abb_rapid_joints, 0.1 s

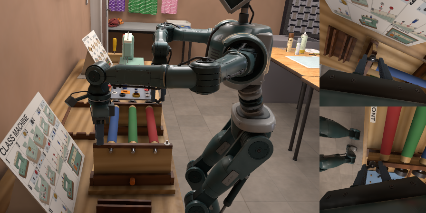R joints 92 0 -94 96 -89 86 -24, 349 94 184, 0 1 -100, 87 50 0, 33. L joints 94 67 -98 74 -87 86 29, 491 487 183, 1 0 -100, 37 -93 1, 33. Torso joints 389. Base. Camera 240 1362 651, 7 -93 -37, -99 -10 5
T_ROB_R: MoveAbsJ [91.7,-0.2,-93.8,95.7,-88.6,85.5,-24.2], vmax, fine, tool0;
T_ROB_R: g_MoveTo 33.0;
T_ROB_L: MoveAbsJ [94.1,66.9,-98.3,74.4,-87.0,85.6,28.7], vmax, fine, tool0;
T_ROB_L: g_MoveTo 33.0;
Set_torso [388.9];
Set_base [0.0,0.0,0.0];

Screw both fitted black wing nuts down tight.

T_ROB_R: MoveAbsJ [92.0,-0.2,-94.0,95.9,-88.7,85.3,7.0], vmax, fine, tool0;
T_ROB_R: g_MoveTo 27.4;
T_ROB_L: MoveAbsJ [92.9,67.1,-96.7,74.1,-87.2,85.7,-2.7], vmax, fine, tool0;
T_ROB_L: g_MoveTo 27.6;
Set_base [0.1,-0.1,0.0];
